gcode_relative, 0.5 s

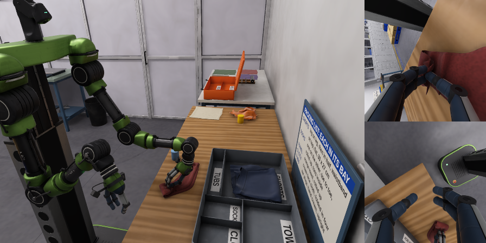R 421 -234 192, 0 0 -100, -91 42 0, 30, tips 0 -24 145, 12 23 147, -12 23 146. L 509 99 38, -61 -47 -64, 50 39 -77, 0, tips 0 8 145, 12 -4 148, -12 -4 146. Base. Camera 839 -819 849, -23 88 -42, 97 24 -5

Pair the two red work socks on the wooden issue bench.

T2 G91 G1 X-2.7 Y-2.3 Z4.4 A0.0 B0.0 C0.0 S25.9
T2 M100 (thumb) 0.0 34.7 11.8
T2 M100 (index) 0.0 -36.8 8.9
T2 M100 (middle) 0.0 -30.5 8.4
